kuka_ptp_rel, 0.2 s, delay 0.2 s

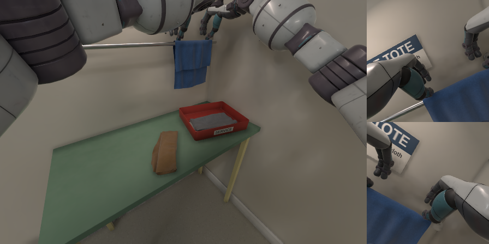R joints 135 42 -64 53 89 -48 -11, 1063 -394 438, 54 21 -82, 78 25 57, 23, tips 21 36 153, 30 79 155, 6 79 155. L joints 148 -7 -89 50 39 -76 79, 1009 -219 437, 58 5 -81, -78 -25 -57, 22, tips 21 -36 154, 30 -79 155, 6 -79 155. Torso joints 269. Base. Head -17 33. Camera 265 -25 438, 80 -25 -54, -29 -96 0

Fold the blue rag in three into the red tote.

R: PTP_REL {A1 0.14, A2 -0.03, A3 0.09, A4 -0.05, A5 -0.02, A6 -0.12, A7 -0.02}
R: GRIP(32.1)
L: GRIP(31.7)
